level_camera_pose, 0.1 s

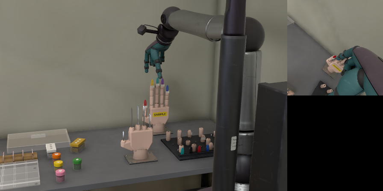R 37 297 1405, 0 100 0, -42 0 91, 70, tips 15 -11 123, 15 103 125, 6 44 75, -10 40 67, -22 38 61. Camera 616, 0 27 96, 100 -1 0
R509574601500600500458500591070t500500500i500500500m500500500r500500500l500500500

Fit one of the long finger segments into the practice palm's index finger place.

R512578603499600500459500591051t500513501i500485500l500500498
